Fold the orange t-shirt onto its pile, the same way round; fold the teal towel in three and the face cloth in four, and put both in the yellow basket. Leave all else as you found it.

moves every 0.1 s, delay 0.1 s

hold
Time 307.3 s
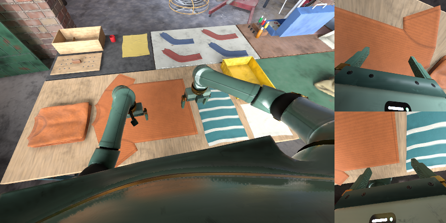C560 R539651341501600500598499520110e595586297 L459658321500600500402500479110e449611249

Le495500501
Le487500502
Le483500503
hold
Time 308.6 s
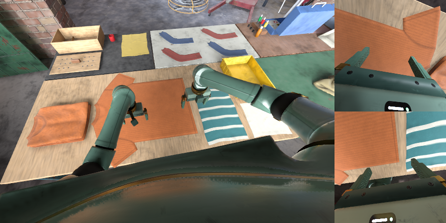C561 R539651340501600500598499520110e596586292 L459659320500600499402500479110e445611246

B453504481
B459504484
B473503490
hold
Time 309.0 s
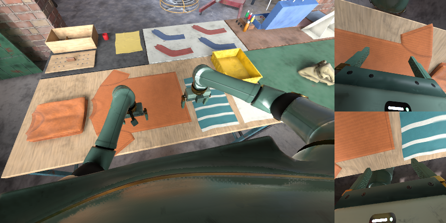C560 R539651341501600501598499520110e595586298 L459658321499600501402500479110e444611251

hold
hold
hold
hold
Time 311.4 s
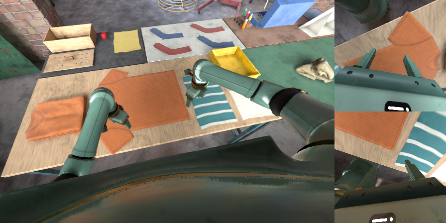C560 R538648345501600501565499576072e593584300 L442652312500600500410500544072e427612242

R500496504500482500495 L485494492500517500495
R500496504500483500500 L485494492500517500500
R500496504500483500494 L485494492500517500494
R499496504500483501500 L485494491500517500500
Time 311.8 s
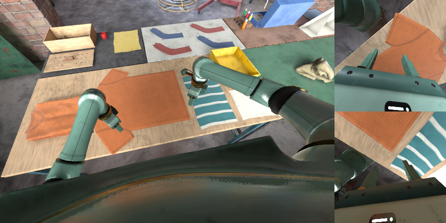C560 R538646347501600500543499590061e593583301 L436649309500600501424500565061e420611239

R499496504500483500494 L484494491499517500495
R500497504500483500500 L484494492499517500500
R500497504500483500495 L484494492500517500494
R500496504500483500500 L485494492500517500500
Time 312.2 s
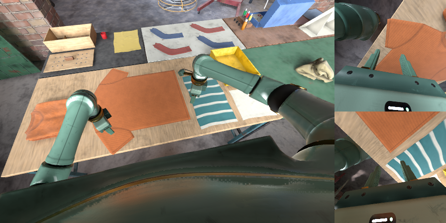C560 R538645349500600500520500598050e592582302 L430647305500600500442500582050e413609236

R500496504500483500495 L485494492500517500495
R500497504500484500500 L486495492500516500500
R500497503500485500497 L486495492500515500497
R500497503501487500500 L488495493500513500500
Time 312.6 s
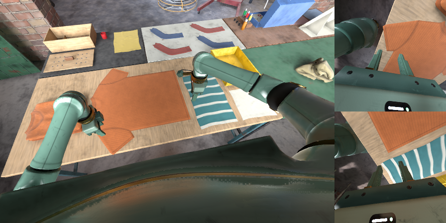C560 R538644351500600500496500600042e591581303 L424644302500600500463500593042e406606233

R500497503501489500500 L490496495500511500500e494498495
R500498502500491500500 L493497496500508500500e497499496
R500499501500494500500 L495498497500506500500
R500499501500497500500
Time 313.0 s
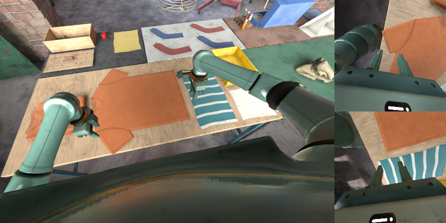C560 R538643352500600500480500598042e591581304 L420643300500600500478500598042e404606231

R500499500500499500497 L499500499500501500497
R500499499500500500497 L500499499500500500497
L500499500
hold
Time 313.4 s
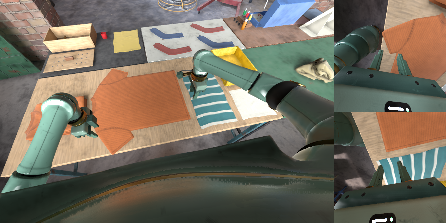C560 R538643352500600500479500598039e591581304 L419643300500600500479500598039e404605231

R500500500
hold
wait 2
R500501500 L500501499e497499501
R500505500e500505500 L500505499e487496502
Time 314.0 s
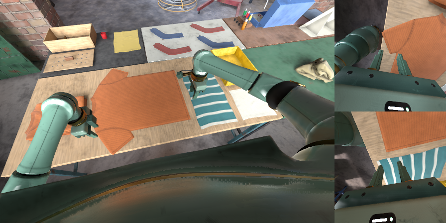C560 R538643352500600500479500598039e591581304 L419643300500600500479500598039e403605231

R500510500e501510501 L500510500e479496503
R500515499e502515501 L500516500e477500505
R500520500e502519502 L500521499e479505504
R500525500e501522502 L500525499e482509504
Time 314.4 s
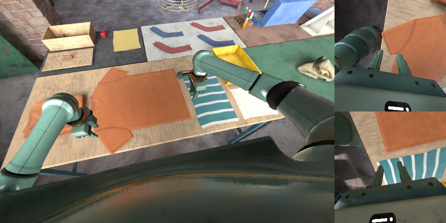C560 R538643352500600500479500598039e591581304 L419643299500600500479500598039e395599232

R501529500e500524501 L500528500e486511504
R501527499e501523501 L500526500e489512504
R500523499e502521501 L500522500e491513504
R500521500e502521502 L500521499e491514504
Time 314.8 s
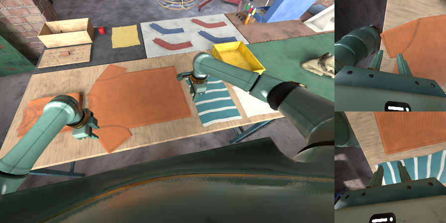C560 R538645350500600500479500598039e592581303 L420645298500600500479500598039e390595232

R500522500e502522502 L500522499e492515504
R500523499e502522502 L500522500e492515504
R500521499e502521502 L500521500499500500500e493515504
R500520500e501521502 L500521500e494515504
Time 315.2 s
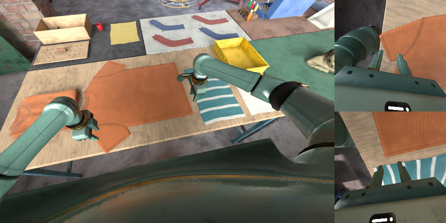C560 R539645349500600500479500598039e593580303 L420645297500600500479500598039e387592233

R500520500e501520502 L500520499e494515503
R500519500e502519503 L500519499e493514503
R500519500e502520503 L500519500e493515503
R500522500e502522503 L500522500e494516503
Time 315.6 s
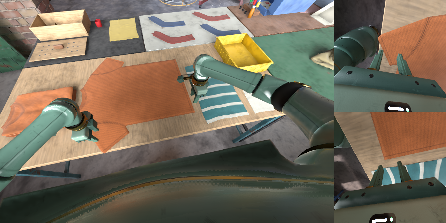C560 R539644348500600500479500598039e594580302 L420644295500600500479500598039e385589233

R500522499e502522503 L500522500e494516503
R500521499e502521503 L500521500e493515503
R500520500e502520503 L501520499e493515503
R500521500e502521503 L500521500e493514504
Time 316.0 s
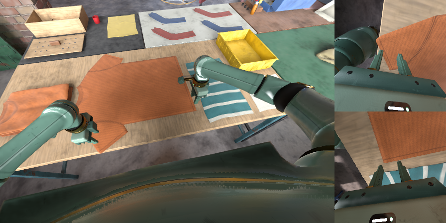C560 R539644345500600500479500598039e595580301 L421644293500600500479500598039e383587232

R500521500e503520503 L500521500e493514504
R500518500e504519504 L500518500e492513505
R500513500e505516505 L500512500e491510505
R501507500e504509504 L500507500e492504504
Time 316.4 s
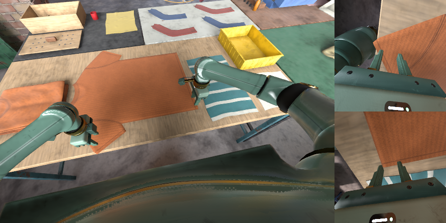C560 R540643343500600500479500598039e597579300 L421643291500600500479500598039e380583232

Le496499502
R500499499
hold
hold
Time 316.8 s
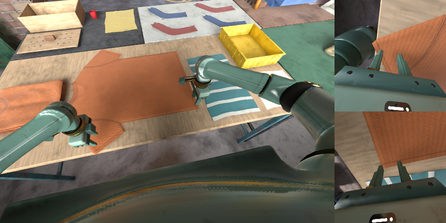C560 R540642343500600500479500598039e598578300 L421643291500600500479500598039e380582232

hold
R500501500 L500501499
R499505499 L499504498501500500500
R499508499 L499508498
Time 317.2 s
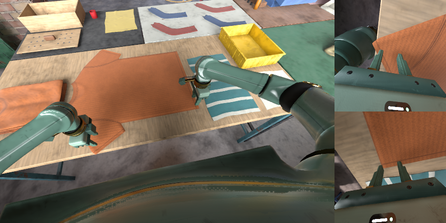C560 R540643343500600500479500598039e597578300 L421643290500600500479500598039e380582232

R499509499 L499509498
R500508500 L499509498
R500508500 L499508498500501499500
R500507499500500501500 L499507498
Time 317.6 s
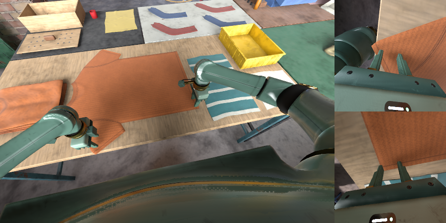C560 R540647342500600500479500598039e596580300 L421647289500600500479500598039e380583230

R500505499 L499505499
R501503500 L500503500
R500503500 L500502500
R500503500 L500502500
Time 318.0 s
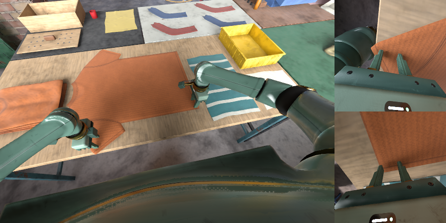C560 R540649342500600500479500598039e596581299 L420649289501600500480500598039e380584230

R500503500 L500502499
R500502500 L500503499
R500503499 L500503500
R500503499 L500503500
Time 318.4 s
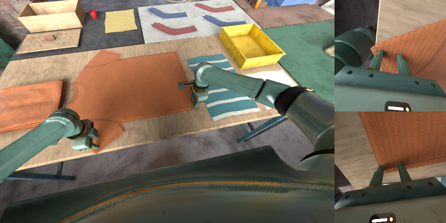C560 R540650342500600500479500598039e596581299 L420650290501600500480500598039e381584230

R500503499
R500502500 L500502499
hold
hold
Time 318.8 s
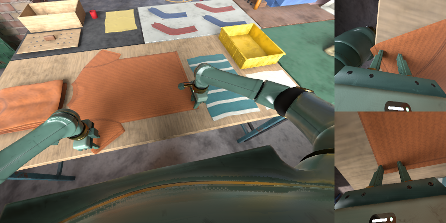C560 R540651343500600500479500598039e596582299 L420650290501600501480500598039e381584230

hold
R500501500
R500502500
L500502500
R500502499500500500495 L500502500500500500495
R500502501 L500502500
R499503502500500500494 L500502502500500500494
R499503503 L500502503
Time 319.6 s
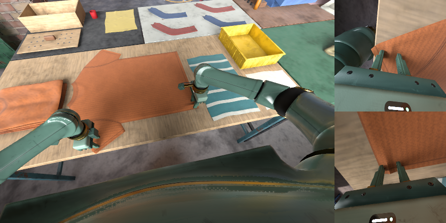C560 R540651343500600500479499598028e595582299 L420650290501600501480499598029e381585230

R499502503499500500494 L500502503500500500494
R499502503 L499502504
R499502503500500500495 L499502504500500500494
R500503504 L499502504
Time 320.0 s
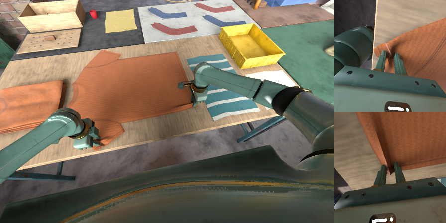C560 R539651344500600500479500598017e594582300 L420650291501600501480499598017e381585231

R500502504500500500494 L499502503500500500495
R500502504 L499502504
R499502504500500500496 L499502504500499500496
R499502504 L499502504
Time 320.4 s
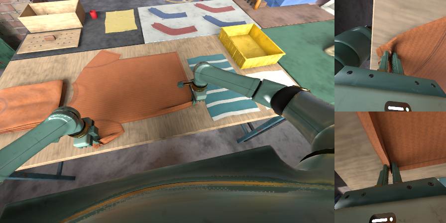C560 R539651345500600500479500598007e593582300 L420650293501600501480499598007e382585232

R499502504 L499502504500500500495
L499502504
R500502503
hold
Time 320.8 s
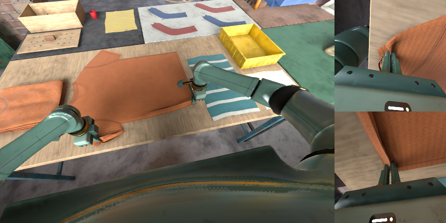C560 R539651347500600500479500598007e593582301 L420650294501600501479499598004e382585233

L500502501
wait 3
R500501499 L500501499
R501499496 L501499497
R502495493 L501495493499500501500
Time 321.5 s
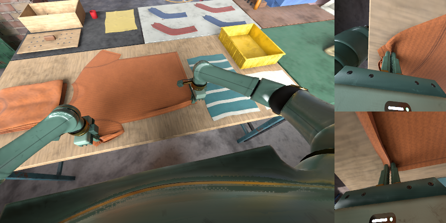C560 R539651346500600500479500598006e593582300 L420650293501600501479499598004e382585232

R503492490 L502492490
R503491488 L503491487
R503492485499500499500 L503492485
R503494484 L503494483499500500500
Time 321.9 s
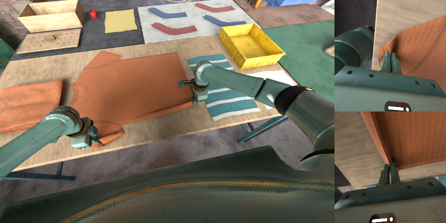C560 R540648342500600500479500598006e597580299 L421647289500600500479500598004e380583230

R504496483500500500495 L504497483498499500500
R504498482 L504498482
R504499482 L504498481498500499500
R504499482 L504498481498500499500
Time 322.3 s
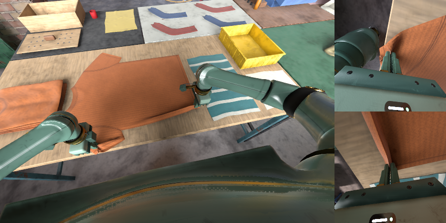C560 R541646335500600500479500598004e602580296 L422646282500600499479501598004e378581226

R504498482 L504498481498500499500
R504498481 L504499481498500500500
R505499480 L504499480498500500500
R505499480 L504499480498500500500
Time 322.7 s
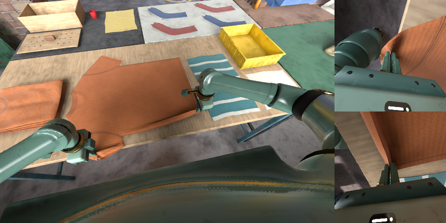C560 R543646327500600500479500598004e606579293 L424645274500600496479504598004e376578223

R504499481 L504499480498500500500
R504499480 L504499480498500499500
R504499480 L504499479498500499500
R505499480 L504499479498500499500
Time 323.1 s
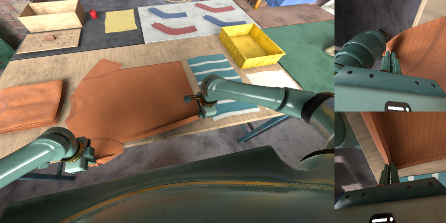C560 R544645319500600500479500598004e610578290 L425645266501600494479507598004e375576219

R505500480 L505499479498500500500
R505500479 L505499479498500500500
R505500479 L505499478498500500500
R504500479 L504499478498500499500
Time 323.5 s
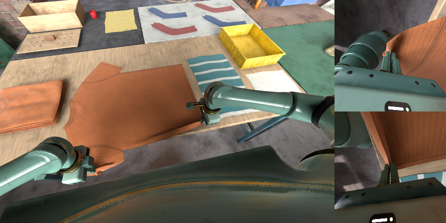C560 R546645311500600500479500598004e614577287 L427645257501600491479509597004e373574215

R504499480 L504500479498500499500
R504499482 L504500482498500500500
R503500484 L504499484498500500500
R502500488 L503499488
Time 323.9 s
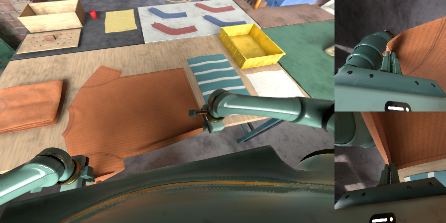C560 R548645303500600500479500598004e617576284 L429645249502599489479511597004e373572213

R502500492 L501500492
R501500496 L501500495
L500500498
hold
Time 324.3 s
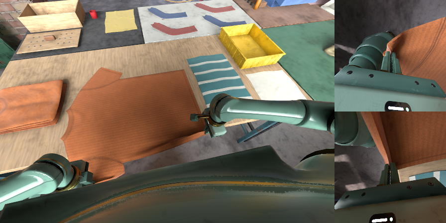C560 R549645300500600500479500598004e617576283 L430645246502599488479512597004e372571212

hold
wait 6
R500499499 L500498500499500500500
R500498499 L500497500498500500500
R501496500 L500495501497500499500
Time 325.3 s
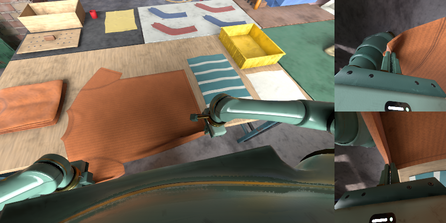C560 R548645300500600500479500598004e617576283 L430644247502599487479513597004e372571212

R501495501 L500493501497500499500
R500495501 L499489503496500499500
R499495501 L499485505495500499500
R499494502 L498482508494500499500
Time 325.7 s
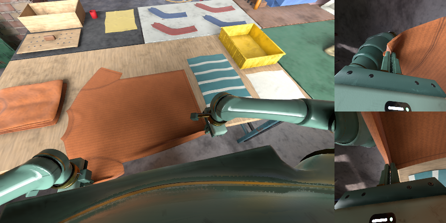C560 R548643301500600500479500598004e617575284 L429641248504598483479518596004e372570215

R500493504499500499500 L498481510493500499500
R500493505498500499500 L497480513492500498500
R499493506498500500500 L497479516493500498500
R498494507497500500500 L496479519494500499500
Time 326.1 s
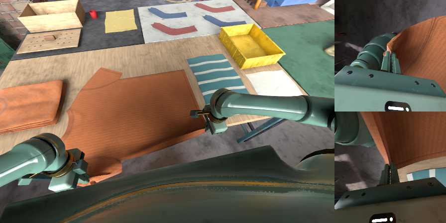C560 R548641302501600499479502598004e617574285 L428633252506596473480527594004e371569221

R498494507496500499500 L495479521495500499500
R498495508496500499500 L495480524496500499500
R498495509495500499500 L494482525497500500500
R498496510494500499500 L494484527
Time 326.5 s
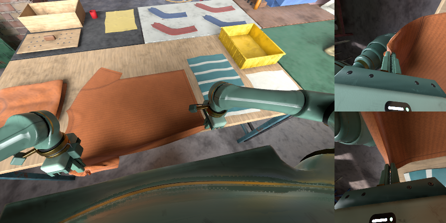C560 R547638306501600493479507598004e615574289 L426624262507594467480534592004e372568230

R498496511494500498500 L494485528
R498497511494500498500 L494487530e505501521
R498498511494500498500 L493490532e506502521
R498499511493500499500 L493492533e507502521
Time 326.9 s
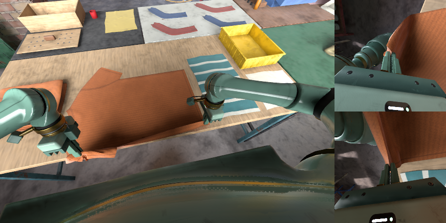C560 R547637310504599484480516597004e611573293 L424618273507594466480535592004e374568238

R498499511492500499500 L493494533
R498499512493500498500 L493497533
R497500512493500498500 L493500534
R497501512493500498500 L493502534
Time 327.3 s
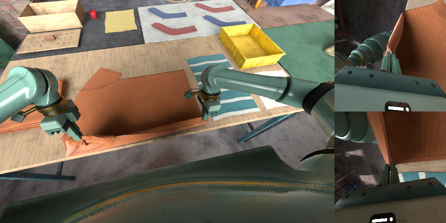C560 R546637315506596474480527594004e605573298 L421616288507594466480535592004e377568248

R497502512492500498500 L493505533
R498502512493500498500 L493508533
R498502511493500499500 L493510532
R498503510493500499500 L493513531e518512519
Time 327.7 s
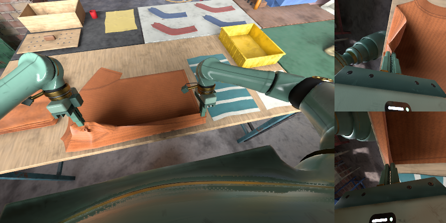C560 R544638320508593464481537591004e599574302 L418619301508594466480535591004e383570257

R498504510494500499500 L493515530
R498505510495500498500 L494518529
R497505510495500499500 L494518528
R498505509495500499500 L495520525
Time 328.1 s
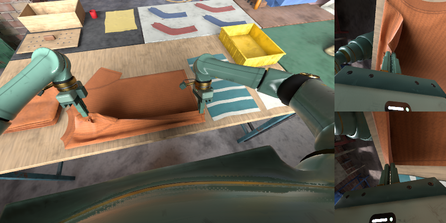C560 R544640324510589455482546587004e592574305 L415625314508594465480535591004e392575265

R499505508496500499500 L495521524
R499506507497500499500 L496522521
R498506506497500499500 L496523518
R499506505 L496522515
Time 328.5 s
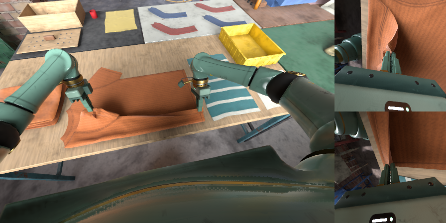C560 R543642328510586450482551584004e586575307 L413633324508594465480535591004e402578272

R499506504 L497521512
R500506503500500500500 L498519509501501501500
R500506502 L498517507
R499505501 L498514506
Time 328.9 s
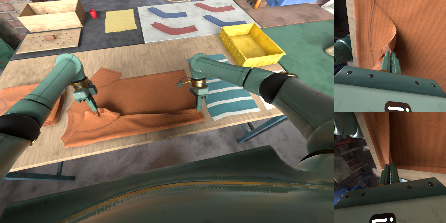C560 R543645329511585449483552583004e584577308 L412642328507594465481535592004e409579276

R500505501 L498512504
R500504501 L499509502
R500503500 L500506501
R500502500 L500504500
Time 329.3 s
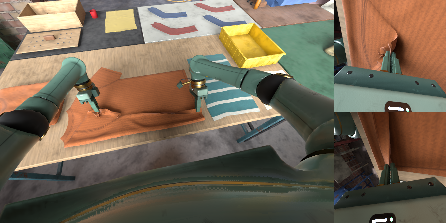C560 R542647330511585449483552583004e582578307 L411647330507594466481535592004e413578279

hold
L500501500
L500500500
R500500499
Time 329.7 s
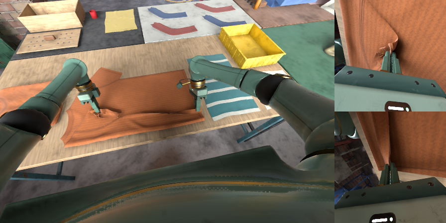C560 R542647330511585449483552583004e582578307 L411648330507594466481535592004e413578279

hold
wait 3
L500499499
hold
hold
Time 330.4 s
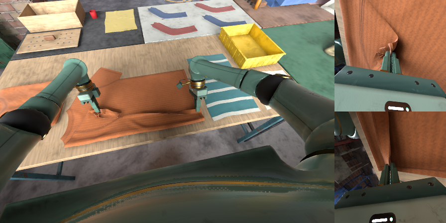C560 R542647330511585449483552583004e582578307 L411647330507594466480535592004e413578279

hold
R499499501502500501510 L500499501502500500510
R499499503505500501514 L499499503504500500514
R499498505507500501500 L498499504505500501500
R499498506508500502508 L499498505506500501509
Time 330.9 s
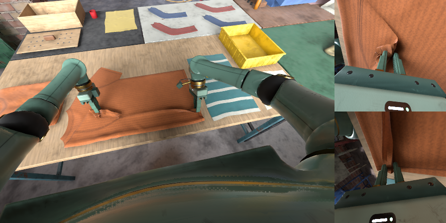C560 R542647331510588454482547586018e584578307 L411647331506595470480530593018e411579277

R499498506509500502500 L500498506507500501500
R498498506510500502509 L499498506507500501508
R498497506510500503500 L499498506506499501500
R498498506510500503505 L498497506506499501505
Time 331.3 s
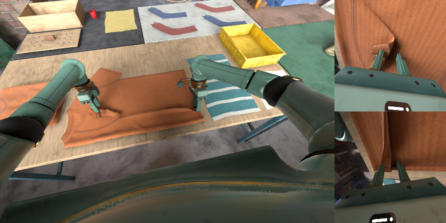C560 R541646334507594466481534592035e589578305 L411647334505598479480521596035e408581274

R499498505508500502500 L499498506506500501500
R499498504506500501500 L500499504505500501500
L500499502
hold
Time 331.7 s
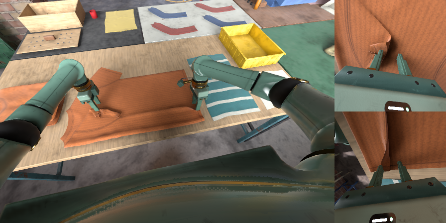C560 R541646336505597475480526595040e592578304 L410646336503599486479515597040e406582272

hold
hold
R500499500501500500500
hold
R500500499501500501500 L500500497501500500500
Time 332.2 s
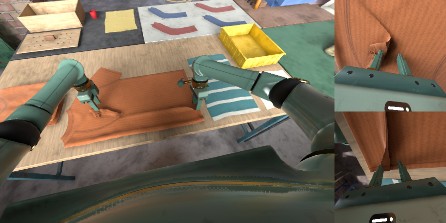C560 R541646336505597476480525595040e592578304 L410646336504599486479515597040e406582272

R501501498503500501500 L501500493502500500500
R501502496505500501500 L502501490503500501500
R501502495507500501500 L502501488504500501500
R501503497508500502500 L502502489505500501500
